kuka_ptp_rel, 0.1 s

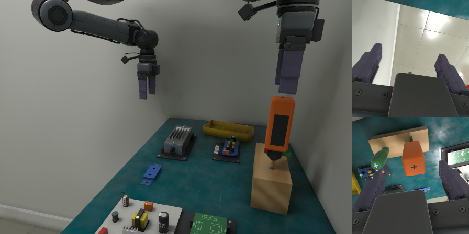R joints -31 15 -7 134 38 -105 26, 242 -289 255, 0 0 -100, -76 -65 0, 94. L joints -29 7 16 112 -71 -76 15, 216 294 127, 0 0 -100, -69 -72 0, 94. Torso joints 673. Base. Camera -184 -580 326, 50 81 -30, 86 -52 2

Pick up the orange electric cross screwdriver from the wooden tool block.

R: PTP_REL {A1 -0.33, A2 -1.72, A3 0.71, A4 -1.66, A5 0.51, A6 1.96, A7 -2.21}
